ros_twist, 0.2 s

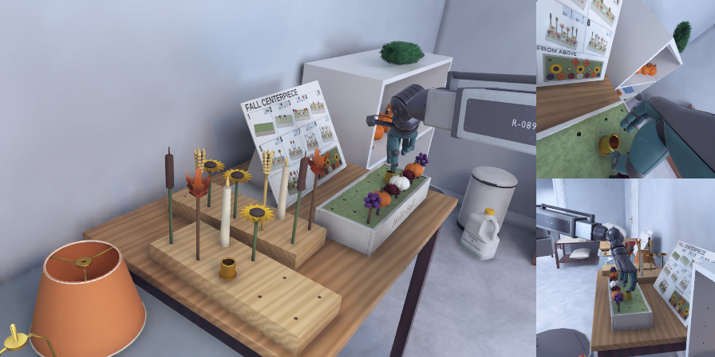R 317 -583 126, -11 -1 -99, 0 -100 1, 40, tips 15 20 122, 23 75 123, 7 75 123, -8 31 78, -18 32 70. Base. Camera 476 598 579, 14 -89 -42, -98 -19 9

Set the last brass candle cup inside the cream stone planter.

twist: {linear: {x: 0.002, y: 0.002, z: 0.133}, angular: {x: 0.00, y: 0.00, z: 0.00}}
gripper: {position: 0.041}
thumb: {thumb_x: 0.000, thumb_y: 0.000, thumb_z: 0.000}
index: {index_x: 0.000, index_y: 0.000, index_z: 0.000}
middle: {middle_x: 0.000, middle_y: 0.000, middle_z: 0.000}
ring: {ring_x: 0.000, ring_y: 0.000, ring_z: 0.000}
little: {little_x: 0.000, little_y: 0.000, little_z: 0.000}
cmd_vel: {linear: {x: 0.000, y: 0.000}, angular: {z: 0.00}}
